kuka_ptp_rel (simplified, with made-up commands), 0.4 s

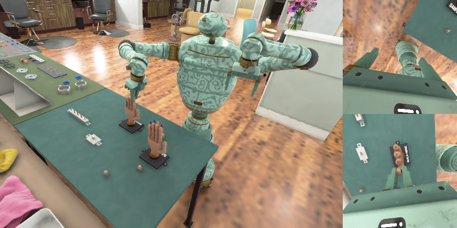R joints 109 45 -94 95 142 -133 23, 495 -283 214, -6 -22 -97, -97 25 0, 15. L joints 139 49 -102 112 164 -122 104, 390 223 343, 0 1 -100, 0 -100 -1, 110. Torso joints 331. Base. Camera 1255 195 749, -77 -26 -58, -37 93 7

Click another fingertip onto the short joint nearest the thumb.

R: PTP_REL {A1 -1.49, A2 0.26, A3 0.36, A4 0.40, A5 -1.72, A6 1.02, A7 -0.48}
R: GRIP(0.0)
L: PTP_REL {A1 -0.06, A2 -0.16, A3 -0.01, A4 -0.17, A5 -0.01, A6 0.00, A7 -0.03}
